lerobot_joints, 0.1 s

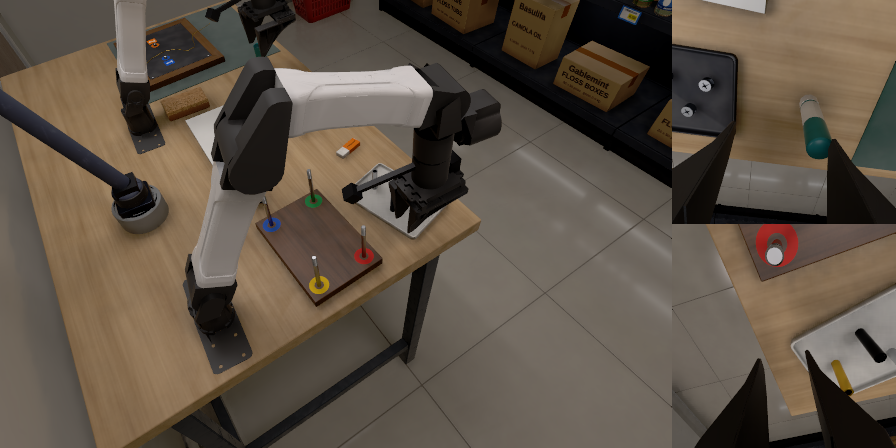R joints -7 27 78 71 89 -6, 420 -344 888, 6 1 -100, 0 100 1, 34. L joints 1 22 79 77 90 3, 397 294 917, 4 0 -100, -4 100 0, 75. Camera 135 -702 1474, 24 56 -79, 88 -47 -6
{"right_j1.pos": -6.6, "right_j2.pos": 26.9, "right_j3.pos": 78.2, "right_j4.pos": 71.5, "right_j5.pos": 89.1, "right_j6.pos": -6.5, "right_grip.pos": 46, "left_j1.pos": 0.5, "left_j2.pos": 22.1, "left_j3.pos": 78.7, "left_j4.pos": 77.1, "left_j5.pos": 89.8, "left_j6.pos": 3.0, "left_grip.pos": 100}

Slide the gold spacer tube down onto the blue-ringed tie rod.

{"right_j1.pos": -2.7, "right_j2.pos": 34.1, "right_j3.pos": 68.5, "right_j4.pos": 73.4, "right_j5.pos": 89.4, "right_j6.pos": -2.9, "right_grip.pos": 46, "left_j1.pos": 0.5, "left_j2.pos": 22.1, "left_j3.pos": 78.7, "left_j4.pos": 77.1, "left_j5.pos": 89.8, "left_j6.pos": 3.0, "left_grip.pos": 100}
